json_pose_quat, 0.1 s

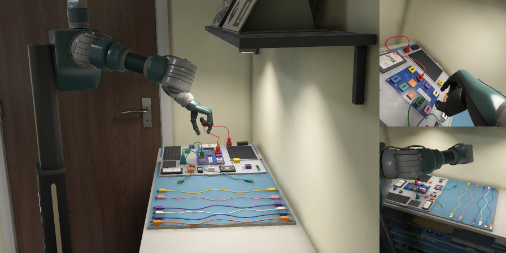R 494 -116 151, 5 -4 -100, 98 -18 6, 13, tips 15 27 125, 15 67 126, 6 43 74, -10 40 66, -21 39 60. Camera -209 -1780 593, 35 91 -23, 93 -37 -3
{"arm": {"position": [0.494, -0.116, 0.151], "rotation": [0.033, 0.768, 0.640, 0.006], "gripper": 0.013, "thumb": [0.015, 0.027, 0.125], "index": [0.015, 0.067, 0.126], "middle": [0.006, 0.043, 0.074], "ring": [-0.010, 0.040, 0.066], "little": [-0.021, 0.039, 0.060]}}

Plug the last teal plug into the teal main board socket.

{"arm": {"position": [0.500, -0.143, 0.175], "rotation": [0.071, 0.727, 0.682, -0.039], "gripper": 0.014, "thumb": [0.015, 0.026, 0.125], "index": [0.015, 0.067, 0.125], "ring": [-0.010, 0.040, 0.065], "little": [-0.021, 0.039, 0.059]}}
